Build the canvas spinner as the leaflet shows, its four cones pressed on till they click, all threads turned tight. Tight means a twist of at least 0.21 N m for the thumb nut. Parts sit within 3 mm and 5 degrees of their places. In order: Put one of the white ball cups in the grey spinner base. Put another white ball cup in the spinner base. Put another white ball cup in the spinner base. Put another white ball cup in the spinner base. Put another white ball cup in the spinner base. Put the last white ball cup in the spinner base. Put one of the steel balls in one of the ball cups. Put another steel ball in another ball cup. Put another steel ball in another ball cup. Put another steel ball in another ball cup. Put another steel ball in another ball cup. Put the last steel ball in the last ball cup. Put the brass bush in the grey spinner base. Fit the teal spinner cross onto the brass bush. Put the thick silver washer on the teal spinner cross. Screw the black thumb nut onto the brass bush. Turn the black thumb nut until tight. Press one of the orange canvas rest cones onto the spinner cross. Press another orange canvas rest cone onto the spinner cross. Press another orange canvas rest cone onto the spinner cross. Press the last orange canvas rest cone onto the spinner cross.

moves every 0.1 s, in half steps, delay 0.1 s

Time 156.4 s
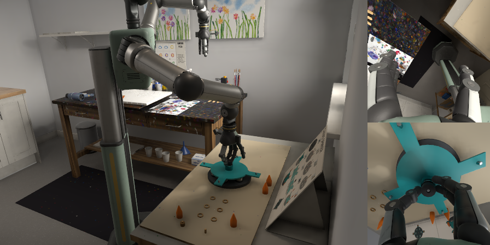C519 R545642535500600500581500559026t500476645i523515645m500521647r477578645e501543486 L531539706500600501502501400126t500576645i523426647m500426647r477426647e458458728

R499500504498608500500
R499500504498604498500t500507498m500493498
R499500504500586498500t500502500m500498500
R499500504500560500500t500499500m500500499
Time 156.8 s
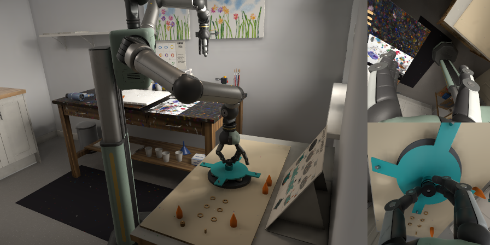C519 R545642535500600500599500483027t500477645i523515645m500521647r477578645e500546486 L531539706500600501502501400126t500576645i523426647m500426647r477426647e458458728

R499500504500526500500i500501500m500501500
R497502504500488500500t500499500i500502500
R498502502500444500500t500499500m500501500
R498500502500408500500t500497500i500504500m500503500e497484491
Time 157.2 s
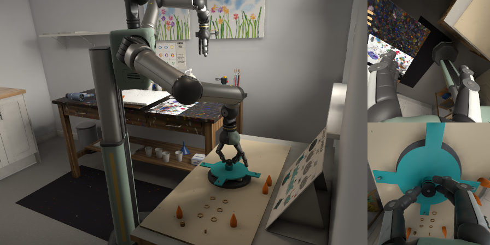C519 R545642535500600500597500475030t500475645i523516645m500523647r477578645e499547486 L531539706500600501502501400126t500576645i523426647m500426647r477426647e458458728

R498500502500394500500t500495500i500508501m500505500r500508496
R497500504500392500500t500495500i500508501m500504500r500516491
R495500503500392502500i500507501r500517490
R497498504500392502500t500500499r500515490
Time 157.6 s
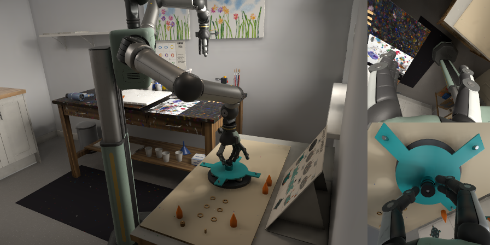C519 R545642535500600500585500552039t500470645i523523646m500527647r477588640e501544486 L531539706500600501502501400126t500576645i523426647m500426647r477426647e458458728

R497500504500390500500t500501500r500510492e501482494
R497500504502390500500r500507494
R498500502500392500500t500501500
R498502502500392500500
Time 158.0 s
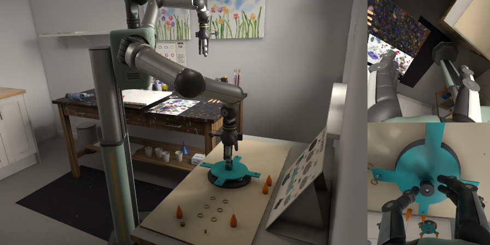C519 R545642535500600500519500598039t500471645i523526646m500527647r477601630e502541486 L531539706500600501502501400126t500576645i523426647m500426647r477426647e458458728

R498500502500392502500
R498500502500392502500e501480494
R498500502500392500500
R498500502500390500500
